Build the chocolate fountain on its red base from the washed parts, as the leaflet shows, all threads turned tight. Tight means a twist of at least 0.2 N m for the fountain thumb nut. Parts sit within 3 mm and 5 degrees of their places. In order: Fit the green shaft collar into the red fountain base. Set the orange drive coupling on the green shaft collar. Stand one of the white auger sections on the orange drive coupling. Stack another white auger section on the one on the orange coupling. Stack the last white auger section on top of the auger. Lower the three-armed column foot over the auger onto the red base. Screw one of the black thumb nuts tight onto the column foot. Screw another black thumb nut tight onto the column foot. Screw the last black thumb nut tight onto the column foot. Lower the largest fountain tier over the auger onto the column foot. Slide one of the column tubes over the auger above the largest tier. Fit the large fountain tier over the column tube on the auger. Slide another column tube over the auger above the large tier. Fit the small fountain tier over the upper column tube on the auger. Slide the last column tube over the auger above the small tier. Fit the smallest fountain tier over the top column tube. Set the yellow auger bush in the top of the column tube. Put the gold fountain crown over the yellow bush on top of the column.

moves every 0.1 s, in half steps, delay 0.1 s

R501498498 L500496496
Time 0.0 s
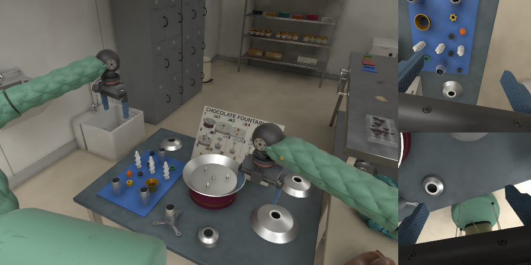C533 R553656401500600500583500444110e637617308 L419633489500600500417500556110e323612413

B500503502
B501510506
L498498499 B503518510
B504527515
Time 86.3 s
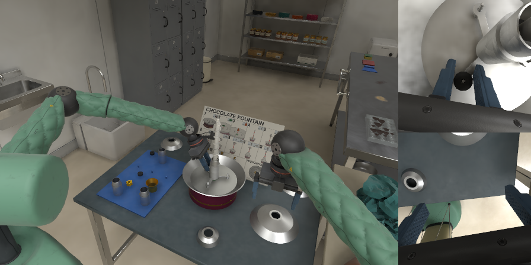C533 R565658394500600500593500464110e609637282 L518697481545587480459500409027e371614475

L463496521
L472496510
L486498496
L506498485e522500499
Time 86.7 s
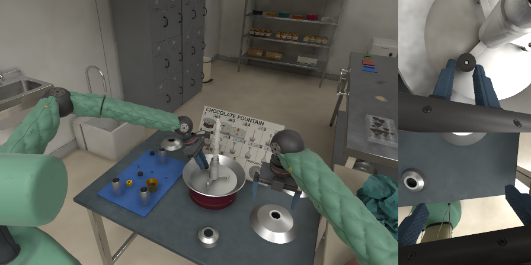C533 R565658395500600500593500464110e609637282 L513697482546587480459500409027e366615475

L526498481e540502498
L535496480e546508499
L527496488e539512500
L507496499
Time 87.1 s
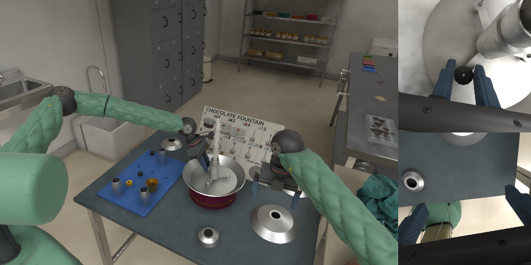C533 R565658394500600500593500464110e609637282 L519697480545587480460500408026e372613475

L486496511
L470496519
L464496522
L483498510
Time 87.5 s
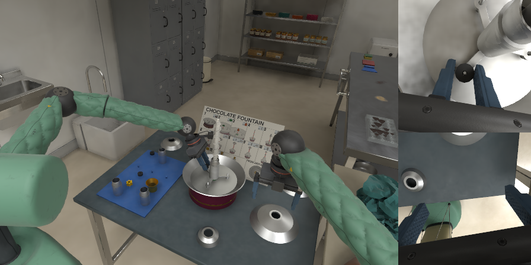C533 R565658394500600500593500464110e609637282 L515697482546586479459500409027e368615475

L504498495
L510498491
hold
L498496499
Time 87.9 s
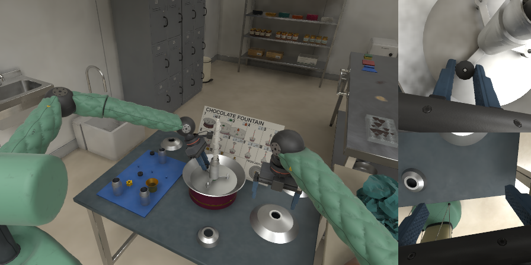C533 R565658395500600500593500464110e609637282 L516697481546587480459500409026e369615475

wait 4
L498496499
hold
hold
L498496499500500500493
hold
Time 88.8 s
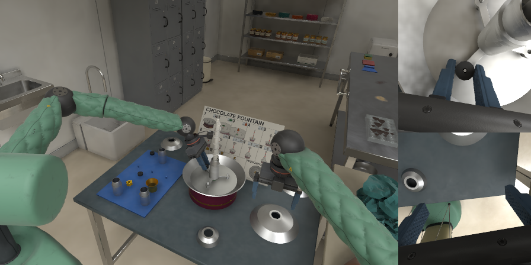C533 R565658394500600500593500464110e609637282 L516697482546587480459500409026e369614475

hold
hold
L497496501501506498500
L496496498501518498500
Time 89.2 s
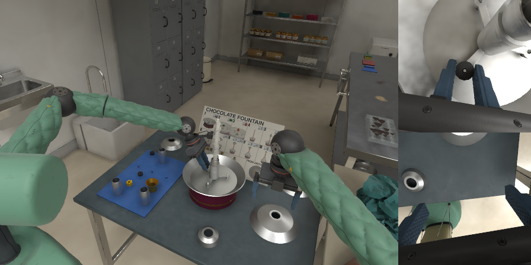C533 R565658394500600500593500464110e609637282 L516697481545587479458500409025e369615475

L496496498500528500500e519538506
L498496499500536500500
L499496497500538500500
L499496497501536498500
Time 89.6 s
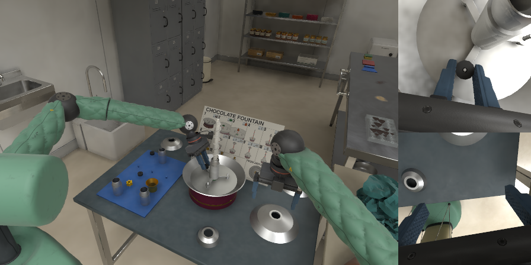C533 R565658394500600500593500464110e609637282 L516697481538587468437500422025e372622477

L499496497501536498500e534532502
L499496497501536498500
L499496497501528498500
hold
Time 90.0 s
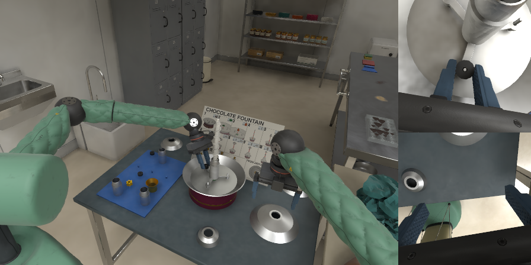C533 R565658394500600500593500464110e609637282 L515697481531587461422500438025e375626477

hold
hold
hold
L499496497500502500510
hold
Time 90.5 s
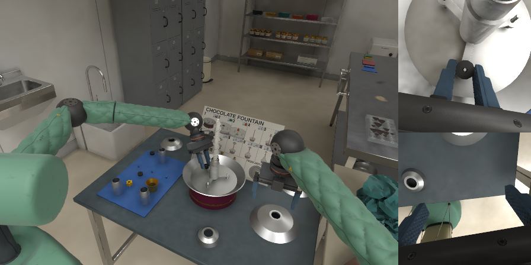C533 R565658394500600500593500464110e609637282 L516696481530587460420500440026e376627477

L499496497501498498500
L498498499501484498500
L498496499500470500500
L498496499500450500492e484472497
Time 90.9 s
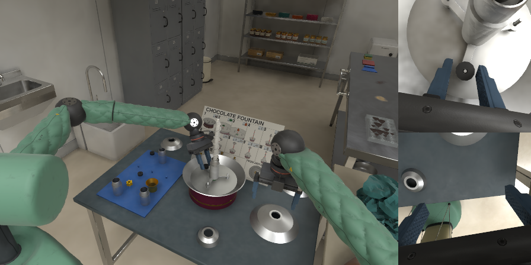C533 R565658394500600500593500464110e609637282 L516697481534587464427500431035e374625477

L500494500500438500500
L498494499500452500500
L498496499500468500500
L497496501500484500500
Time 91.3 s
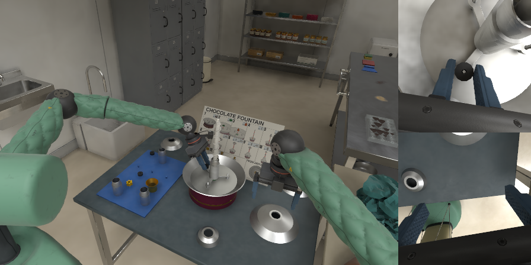C533 R565658394500600500593500464110e609637282 L516696481545587478456500410027e370616475

hold
hold
hold
L498498499501500498493
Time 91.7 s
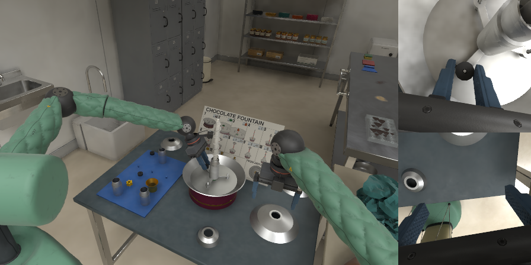C533 R565658395500600500593500464110e609637282 L516696481545587479459500409027e369615475

hold
hold
L496496500
L496496500500502500500
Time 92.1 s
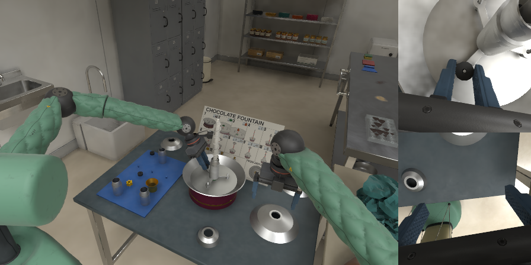C533 R565658394500600500593500464110e609637282 L516696481546586480459500409025e369615475

L496496500500510500500e516516503
L496496498500522500500
L498496499502530501500
L498496499502534501500
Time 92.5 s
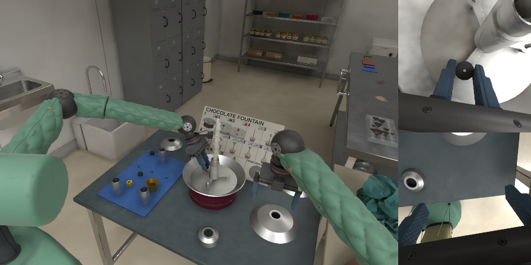C533 R565658394500600500593500464110e609637282 L516696481542587473447500415025e370619476

L498496499500534500500
L498496499501532498500
L498496499501530498500
L499498497500528500500e533522499
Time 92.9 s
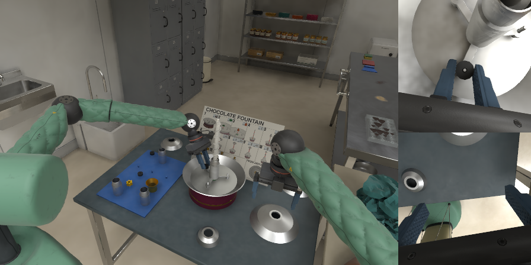C533 R565658394500600500593500464110e609637282 L516696481535586464428500431025e374625477

L499498497503518499500
L499498497503508499500
hold
hold
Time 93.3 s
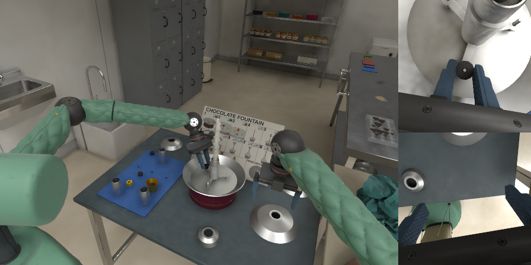C533 R565658394500600500593500464110e609637282 L516696481532587462423500436025e375625477

L498498499500502500517
hold
hold
hold
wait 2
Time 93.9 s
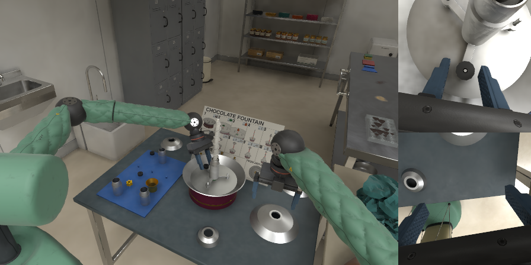C533 R565658394500600500593500464110e609637282 L516696481531587461422500437042e376626477

L490484507
L482470516
L471460522501502498500
L453456523500506500500
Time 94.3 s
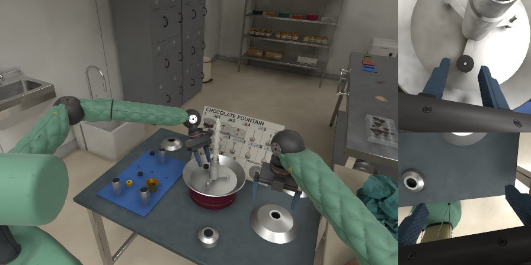C533 R565658394500600500593500464110e609637282 L513693484531587461422500437042e374625477

L421454520500514500500e454492501
L392460516500522500503e428498501
L374476513500528500500e417510501
L363492510500532500500e418512499
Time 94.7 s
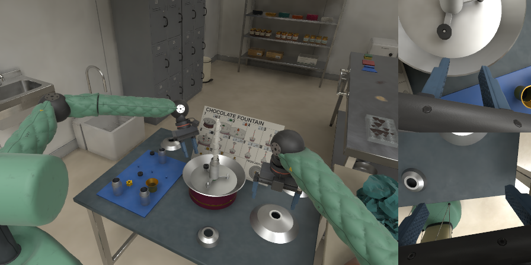C533 R565658394500600500593500464110e609637282 L491684488526587458413501450045e355622477

L363510508497532501500e423518497
L365526509497534501500e424528495
L366542507499536502500e426538494
L374552504499534502500e433540493
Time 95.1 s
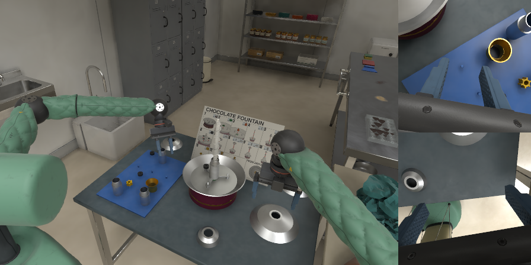C533 R565658394500600500593500464110e609637281 L461689490514587452404501473045e334626475

L385564504499532502500e445534491
L395570504500528500500e451538492
L420568502500520500500e469536495
L442562503499514502500
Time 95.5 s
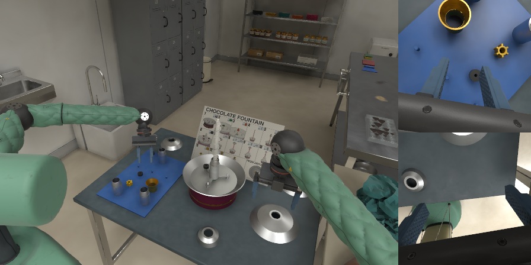C533 R565657394500600500593500464110e609637281 L439704491505587450400501493045e321633472

L470544500499508502500
L489528500500504500500
L496514498
hold
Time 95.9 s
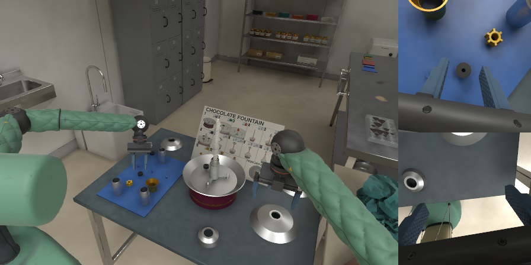C533 R565658394500600500593500464110e609637281 L436712491502586450400501497045e320637472

hold
L496512498502500501500
L495526498
L496528498
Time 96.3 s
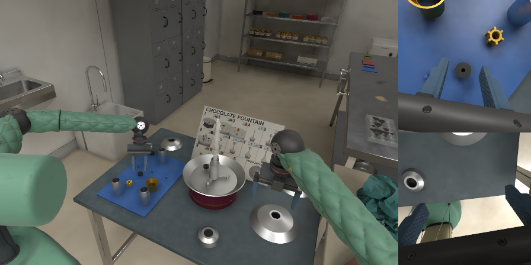C533 R565658394500600500593500464110e609637282 L435714491502587450400500497045e320638472

L497522501
L498516499
L496510498
L496504498
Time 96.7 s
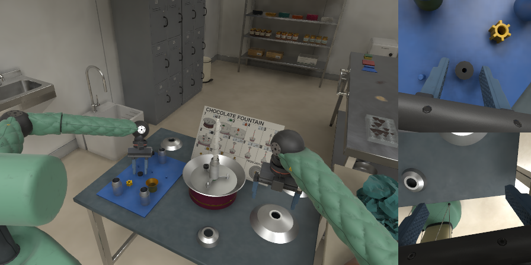C533 R565658394500600500593500464110e609637282 L435719491502587450400500497045e320640472

hold
L498498499500500500460
L498498499500500500460
L498498499500500500460
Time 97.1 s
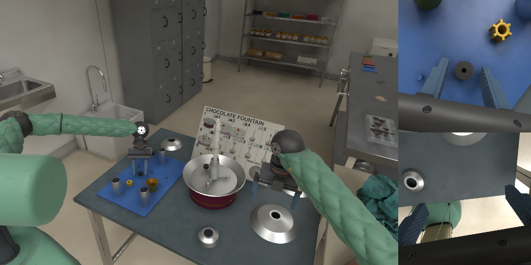C533 R565658394500600500593500464110e609637281 L435719491501587450400500497025e320640472

L498498499500500500475
hold
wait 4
L499484497
L502470496502506501500e515488505
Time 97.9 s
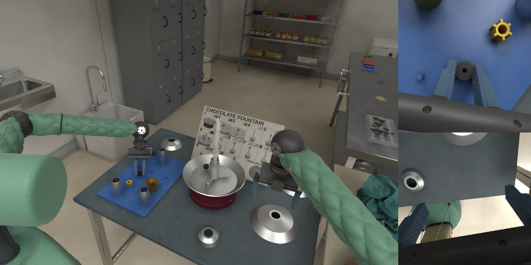C533 R565658394500600500593500464110e609637282 L435718491501587450400500497024e320640472

L513456490504522500500e539474511
L530444482509542500500
L546440474517562496500
L558438473526576492500e577460514
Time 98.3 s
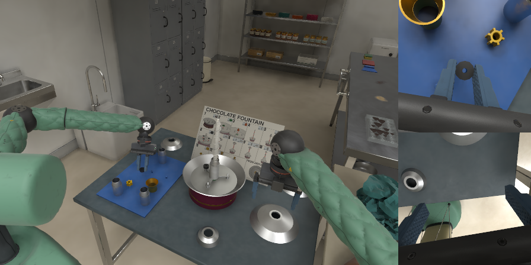C533 R565658394500600500593500464110e609637281 L442707488488590458404500528024e329633474

L562446473528580486500e568462510
L564448473526582481500e560468507
L564454473523584477500e550476505
L567460472517584477500e546486505
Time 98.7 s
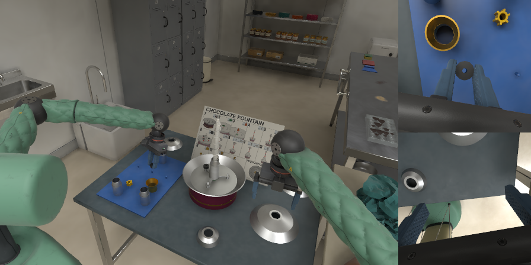C533 R565658394500600500593500464110e609637282 L456697482484598487439500579024e340624476

L568464469509584480500e543496506
L566466468505586485500e548498506
L568468464501590492500e563498506
L568470464501588498500e575494504
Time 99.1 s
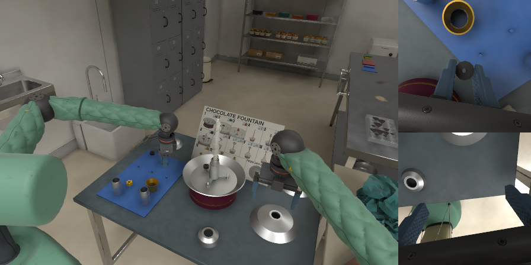C533 R565658394500600500593500464110e609637282 L470690476491600499493500600024e347622476

L566474463503588508500
L566478463507588514500
L565482467514584519500e607474490
L568484469519584521500e612466484
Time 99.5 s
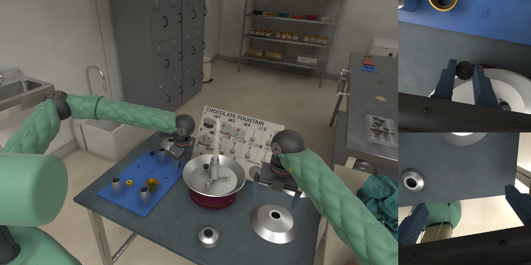C533 R565658394500600500593500464110e609637282 L487685468485598513563500577024e371617476

L574488467526582520500e610466478
L578494466529580515500e600472476
L583502464528578510500e591482477
L581510465524572506500e577492479
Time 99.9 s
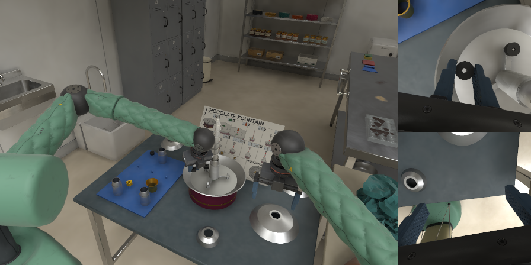C533 R565658394500600500593500464110e609637282 L505684461489591541597500526024e392609471

L566518470516556503500
L545524476509540500500
L523524486503522497500
L506520496499508497500
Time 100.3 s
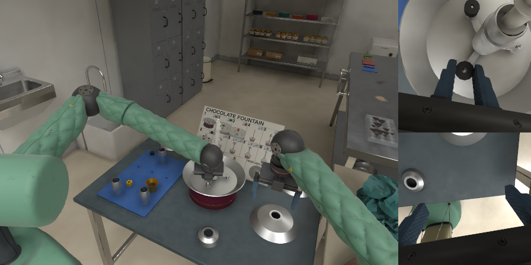C533 R565658394500600500593500464110e609637282 L517690456502587550600501494024e399610469

L498510499
hold
hold
L498498499
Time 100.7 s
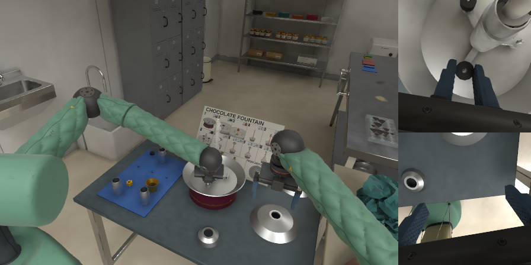C533 R565658394500600500593500464110e609637282 L517691456503587549600500493024e399611469

L497500501
L496504500
L496506500
L498506499
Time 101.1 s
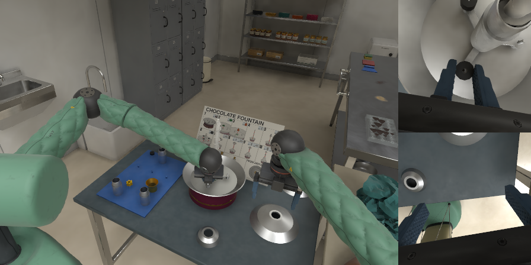C533 R565658394500600500593500464110e609637282 L517693456503587549600500493024e399612469

L498504499
L498504499
L496506498
L496506498
